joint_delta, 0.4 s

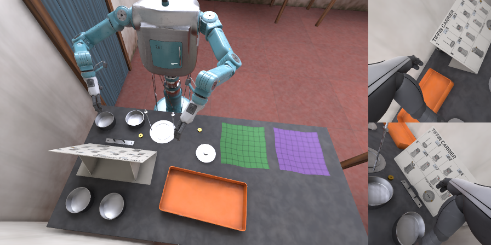R joints 43 62 -30 114 61 -72 19, 494 -312 211, 0 0 -100, 95 32 0, 96, tips 15 -36 106, 21 129 107, 4 130 108. L joints 83 28 -53 68 63 -77 5, 652 184 302, 0 0 -100, -89 45 0, 96, tips 15 36 106, 21 -130 107, 4 -131 108. Torso joints 341. Base. Camera 1036 205 965, -51 -5 -86, -11 99 2

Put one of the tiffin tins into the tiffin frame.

R489498496487494516490500t500503502i500498501m500499500 L499499499498500501499500t500500500i500500501m500500499 B500500500
